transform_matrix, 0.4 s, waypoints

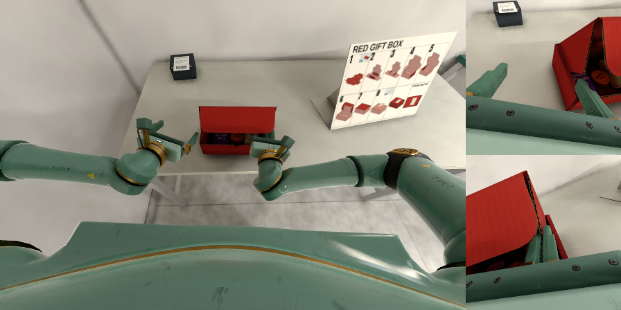R 477 -106 118, 99 -7 -14, -9 -99 -11, 2. L 443 192 132, 90 -15 -41, -24 -96 -17, 110. Base. Camera 138 2 537, 48 2 -88, 4 -100 0
right matrix: 0.132 -0.088 0.987 0.477 -0.117 -0.990 -0.073 -0.106 0.984 -0.106 -0.141 0.118; gripper: 0.002
left matrix: 0.370 -0.242 0.897 0.443 -0.249 -0.956 -0.155 0.192 0.895 -0.166 -0.414 0.132; gripper: 0.110
base: 0.000 0.000 0.000

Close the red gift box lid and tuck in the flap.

right matrix: 0.134 -0.090 0.987 0.477 -0.116 -0.990 -0.075 -0.106 0.984 -0.105 -0.144 0.117; gripper: 0.001
left matrix: 0.443 -0.638 0.630 0.454 -0.642 -0.716 -0.274 0.185 0.626 -0.283 -0.726 0.150
